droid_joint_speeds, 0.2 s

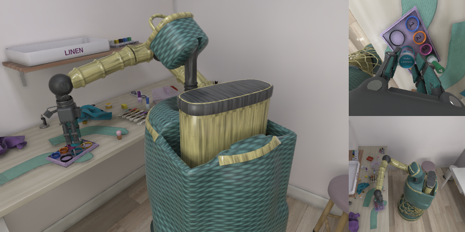R joints 121 -8 88 99 120 79 29, 428 358 87, 0 0 -100, 96 -27 0, 38. Torso joints 377. Base. Camera -613 392 597, 81 -40 -42, -46 -89 -4

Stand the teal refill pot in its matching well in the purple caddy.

[-0.04, -0.02, -0.06, 0.04, -0.05, -0.07, 0.05, 0.70, 0.000, 0.000, 0.000, 0.00]
